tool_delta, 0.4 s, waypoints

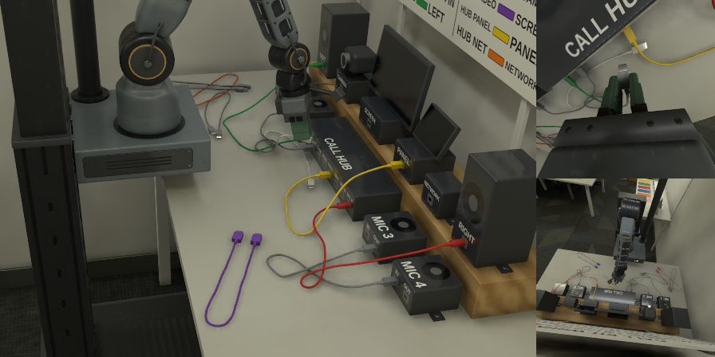R 112 767 1490, 22 97 -4, -17 -1 -98, 15. Base. Camera 889, 2 51 86, 100 -4 0

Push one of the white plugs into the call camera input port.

R505413491507507472485 B500500500
